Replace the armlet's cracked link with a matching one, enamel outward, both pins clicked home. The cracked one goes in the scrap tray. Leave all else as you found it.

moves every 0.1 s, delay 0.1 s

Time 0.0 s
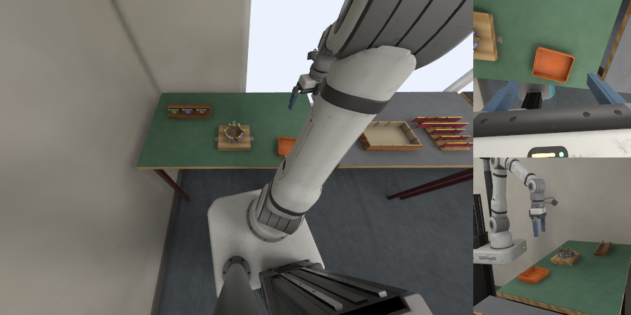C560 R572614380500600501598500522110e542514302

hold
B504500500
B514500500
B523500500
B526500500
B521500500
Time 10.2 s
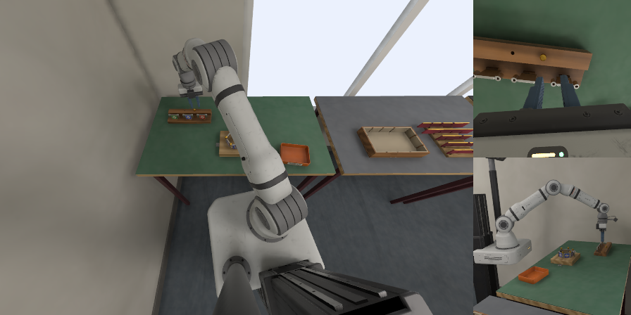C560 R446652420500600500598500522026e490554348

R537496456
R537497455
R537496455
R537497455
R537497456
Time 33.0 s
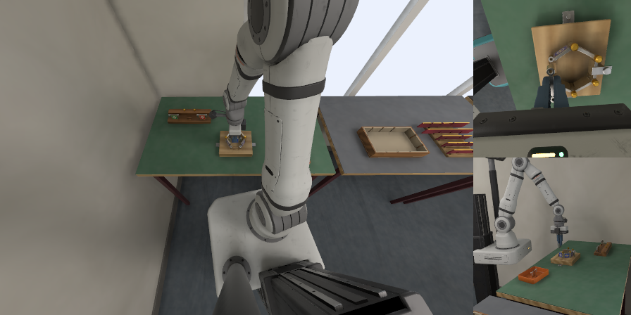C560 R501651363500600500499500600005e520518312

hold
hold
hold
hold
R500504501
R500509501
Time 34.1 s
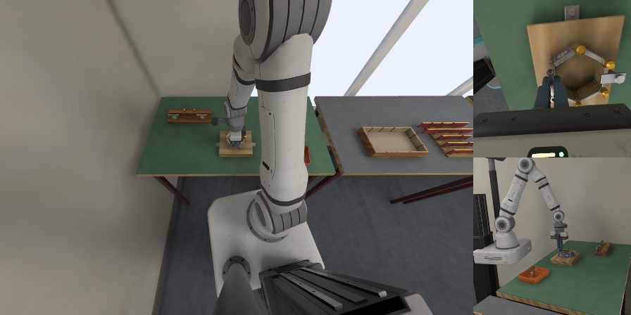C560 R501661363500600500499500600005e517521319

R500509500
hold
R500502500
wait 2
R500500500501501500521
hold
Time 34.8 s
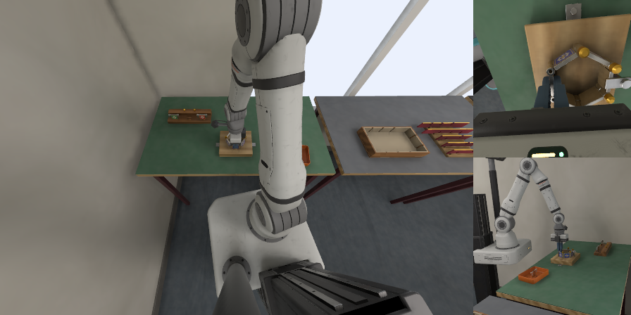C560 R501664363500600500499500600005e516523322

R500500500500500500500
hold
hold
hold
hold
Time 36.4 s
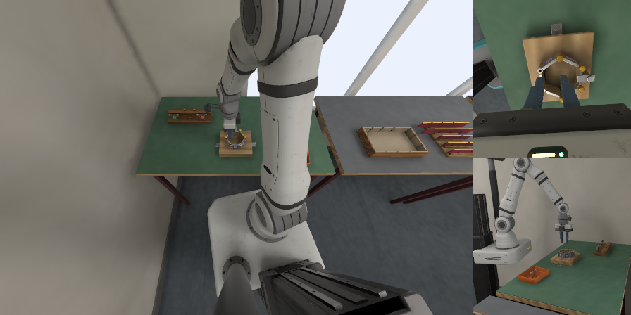C560 R493648371500600500499500600026e517519315

R462503541
R462503541
R462503541
R461503541
R461503541
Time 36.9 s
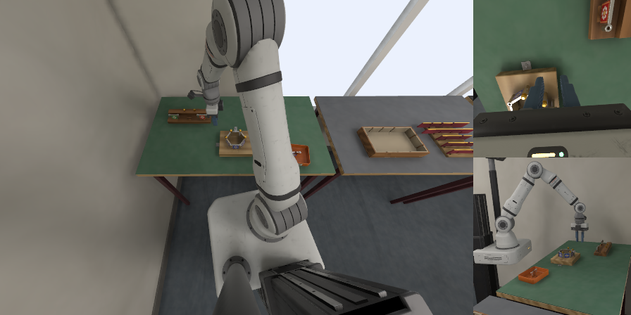C560 R474649392500600500499500600026e506530330

R462503541
R462503541
R462503541
R462503541
R463505540
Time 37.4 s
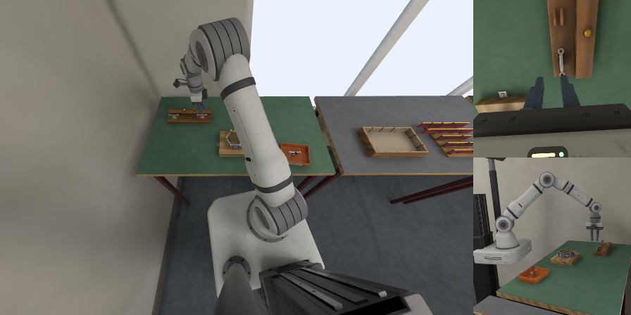C560 R454650412500600500499500600026e495546343

R469512533
R478519524
R488520513
R495516506
R499509501
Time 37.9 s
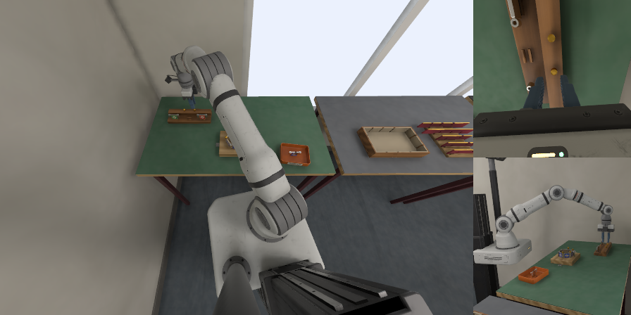C560 R440657427500600499499501600026e486566353

hold
hold
hold
R500505500
R500511501
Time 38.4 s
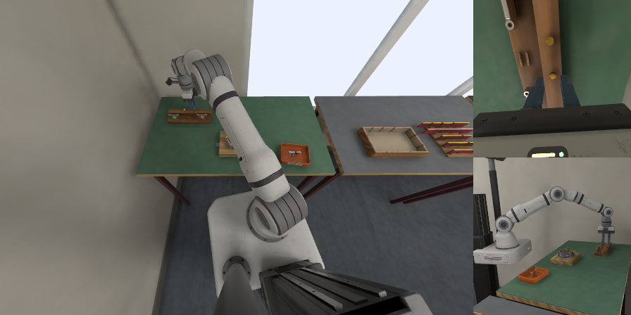C560 R440660427500600500499500600026e486567354

R500514500
R500513500
R500508499
hold
hold
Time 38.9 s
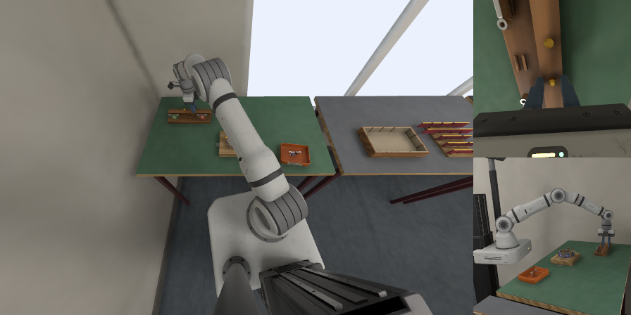C560 R440665427500600500499500600026e485570355

R500499500500500500474
hold
hold
hold
hold
hold
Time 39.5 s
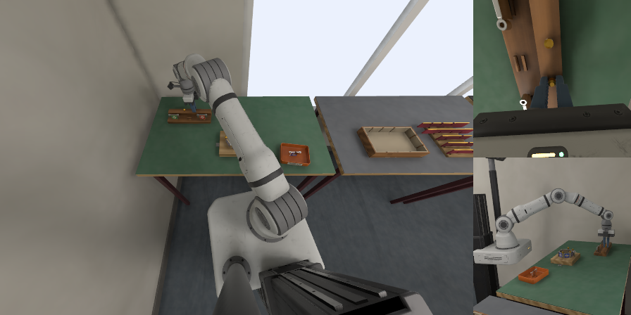C560 R440665427500600500499500600012e485570355

hold
hold
R500495500
R500490500
R500480500
R501471499
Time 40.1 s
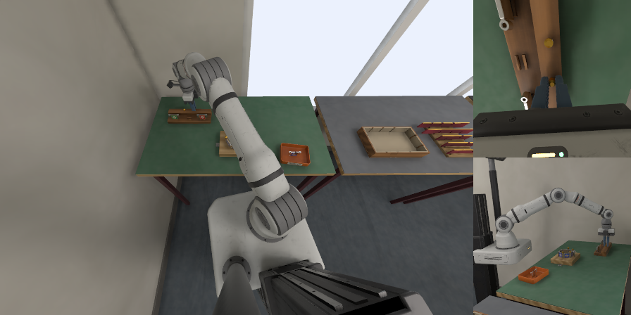C560 R440663427500600500499500600011e485569355

R505460496
R511456489
R522463479
R532475469
R539488462
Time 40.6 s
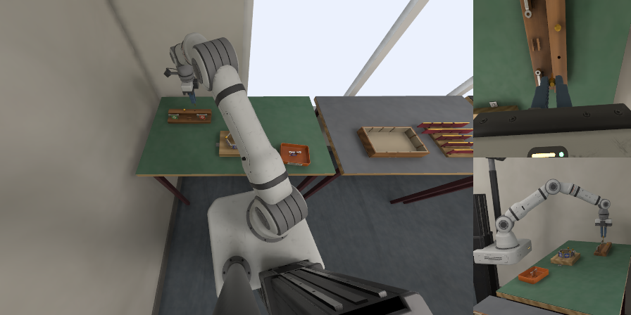C560 R446645422500600500499500600011e490555348

R541494459
R542498458
R542498458
R542498458
R542498458
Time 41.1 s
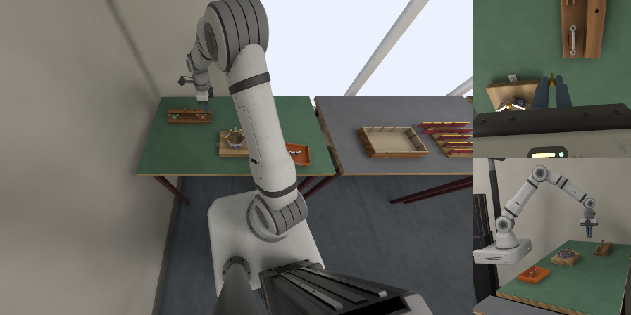C560 R467642401499600500499500600011e502534334

R542498459
R542498459
R542498459
R542498459
R542498459
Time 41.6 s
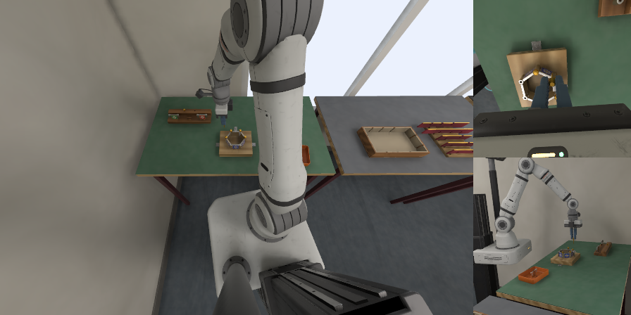C560 R489642380499600500499500600011e515521319

R540499460
R534503466
R526508474
R515513485
R506514494
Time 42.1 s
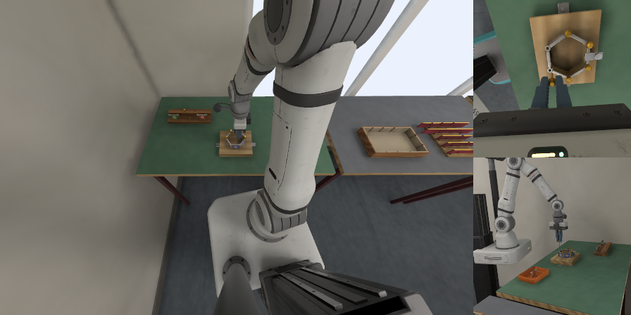C560 R506644364500600500499500600011e524515305

R502510499
hold
hold
hold
hold
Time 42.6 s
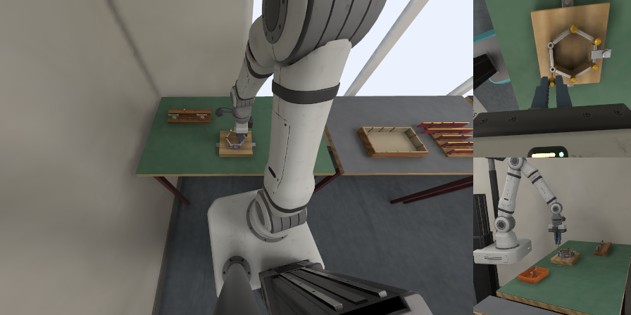C560 R507647363500600500499500600011e524516307

hold
R499504500
R499508500
R500512500
R500514500
R500517500
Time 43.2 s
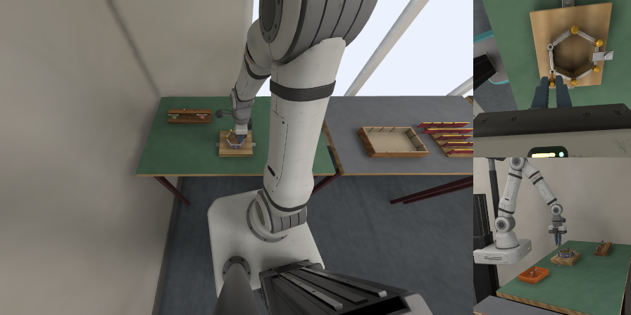C560 R507650363500600500499500600011e523517310

R500517500
R500511500
R501505499
hold
hold
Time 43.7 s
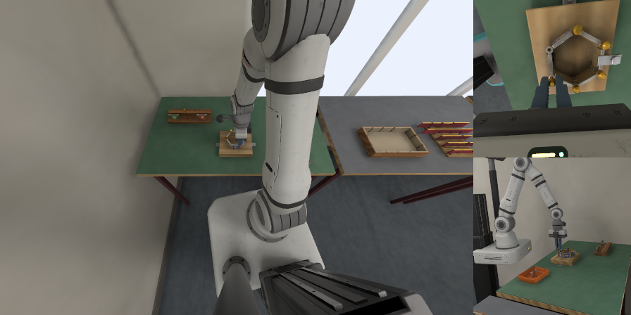C560 R507656363500600500499500600011e521519315

R500502499500500500510
R500502499500500500507
hold
hold
R500498500
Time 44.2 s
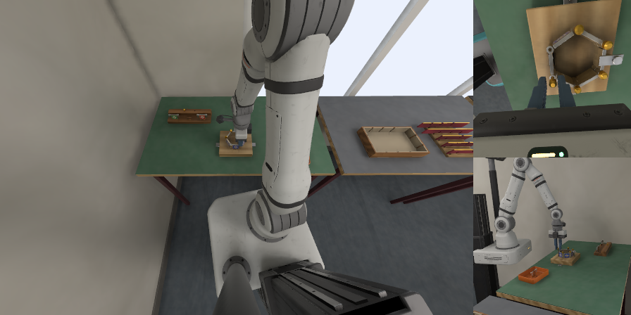C560 R507656363500600500499500600018e521519315

R500495500
R500492501
R501490501
R501490500
R500494500
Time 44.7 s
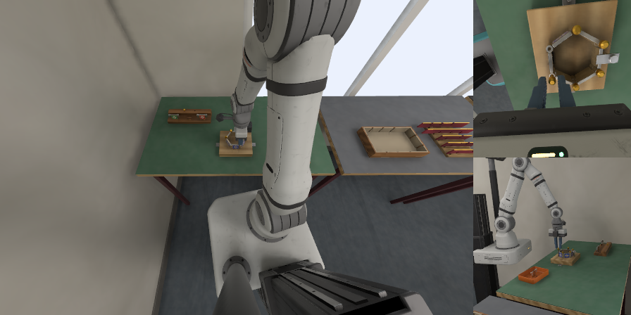C560 R507654363500600500499500600018e522518313

hold
hold
R500500500500500500483
hold
hold
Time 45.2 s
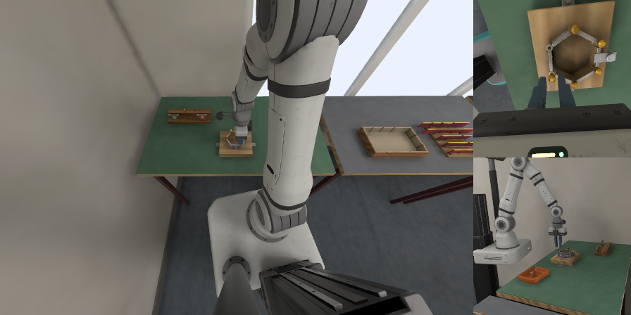C560 R507652363500600500499500600018e522517312

hold
hold
hold
R500501500
R500507500
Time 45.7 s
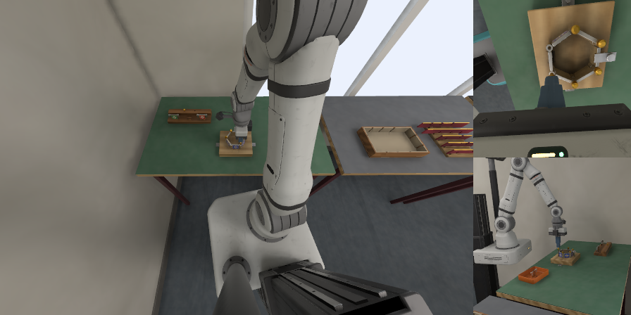C560 R507652363500600500499500600000e522517312

R500514499
R500518499
R500520499
R500517500
hold
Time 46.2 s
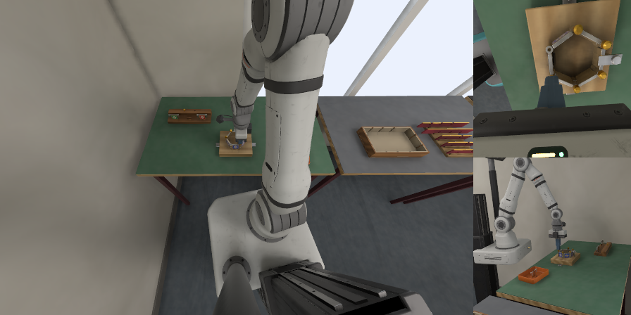C560 R507657364500600501499499600000e521519316

hold
R500504499
R500498499499500500521
R500497500
hold
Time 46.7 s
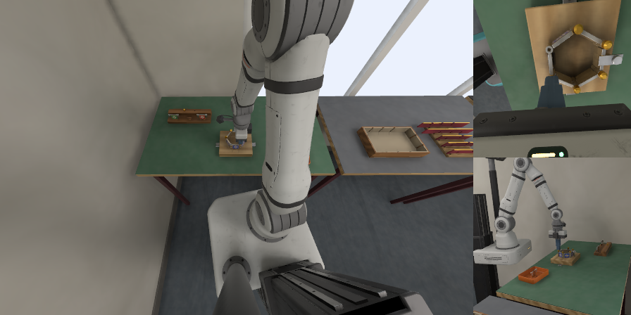C560 R507656363500600500499500600000e521519315

R500499500
hold
hold
R500500500
R500505500
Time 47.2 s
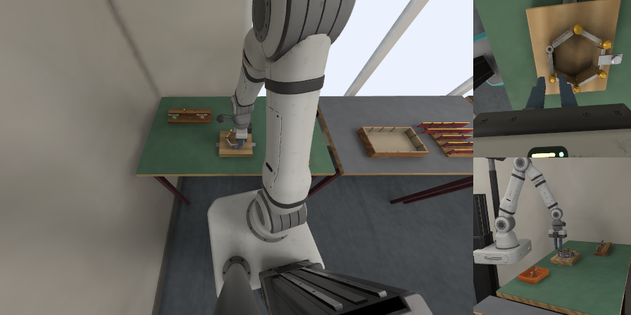C560 R507656363500600500499500600021e521519315

R500510500500500500479
R500508500
R500503500
hold
hold
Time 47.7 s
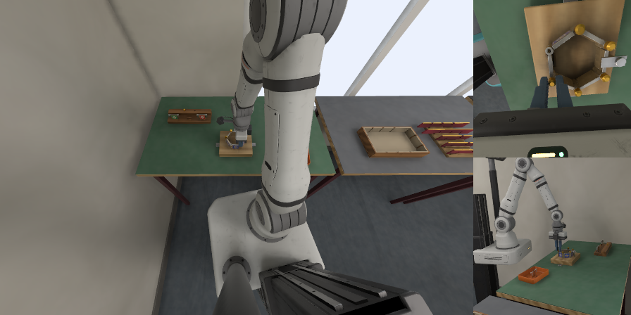C560 R507659363500600500499500600012e521520318

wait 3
R500499500
R500498500
hold
hold
R500497500500500500516
hold
hold
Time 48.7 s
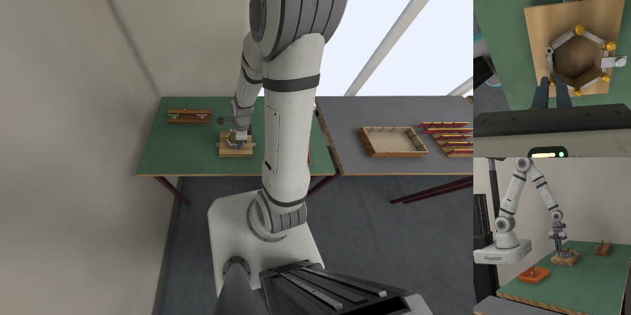C560 R507658363500600500499500600015e521520318

hold
hold
hold
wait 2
R500494500
R499487500
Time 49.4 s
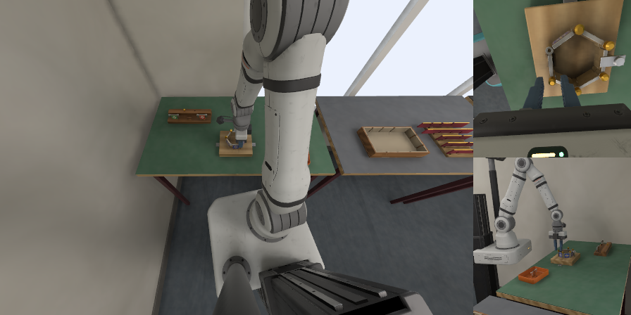C560 R507658363500600500499500600026e521520317

R495478504
R489474509
R477480519
R466491528
R458500534
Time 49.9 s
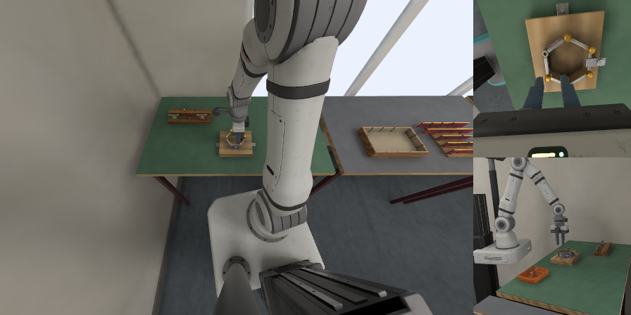C560 R502648367500600500499500600026e521517312

R455503536
R454502536500500500500
R454502537
R454503537
R455503536
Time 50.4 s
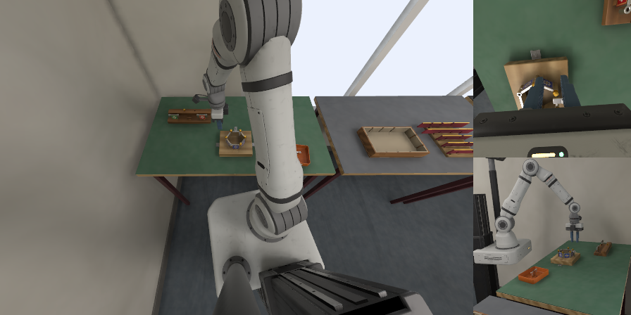C560 R479648385500600500499500600026e509526325

R454503536
R454502537
R454503537
R455503537
R455503536
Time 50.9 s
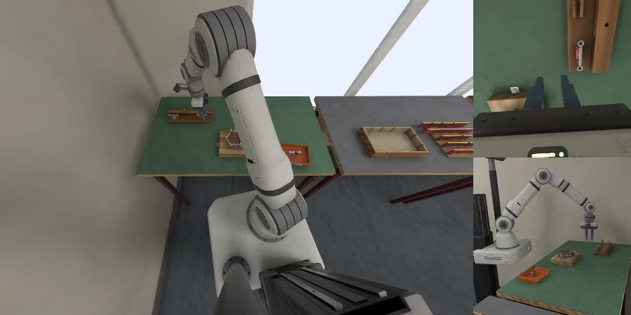C560 R456650403500600500499500600026e496540337

R454502537
R454502537
R456504536
R463511530
R472519522
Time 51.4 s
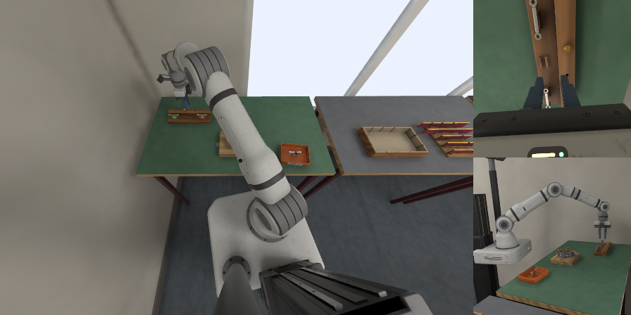C560 R433651421500600499499501600026e483563349

R484520513
R493517506
R498509502
hold
hold
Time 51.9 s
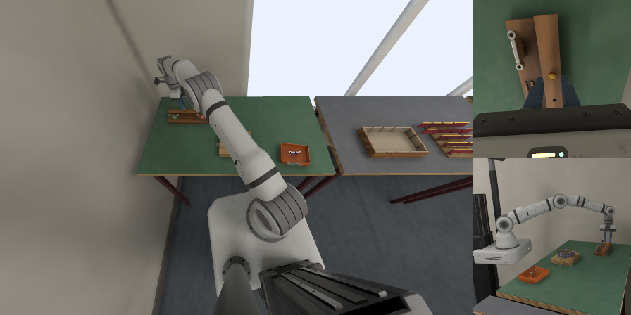C560 R425660427500600500499500600026e477579354

hold
hold
hold
R501505499
R501510498
R501514499
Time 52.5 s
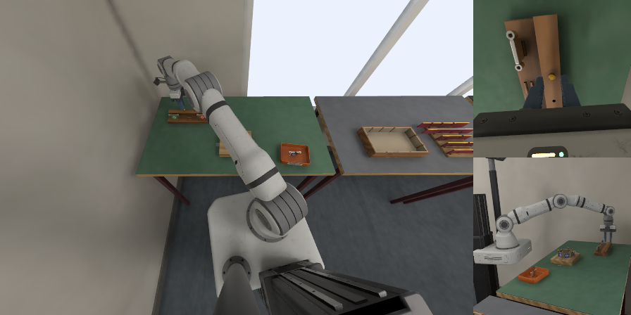C560 R425660427500600500499500600026e478579354

R500513500
R500509500
hold
hold
R500499499500500500474
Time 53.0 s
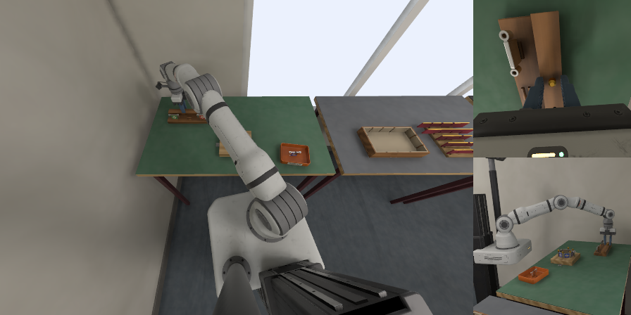C560 R425665427500600500499500600026e477581355

hold
hold
R500500500
hold
hold
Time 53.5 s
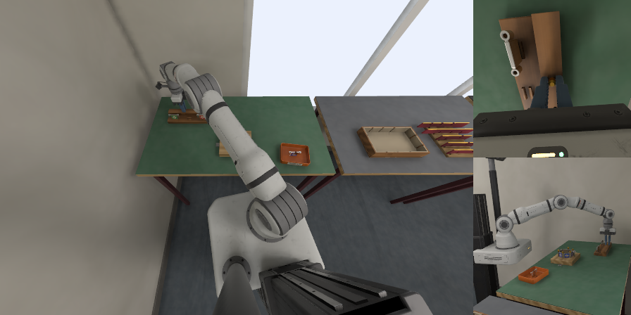C560 R425665427500600500499500600011e477581355

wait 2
R500496500
R500490500
R500479500
R501470499
R505460496
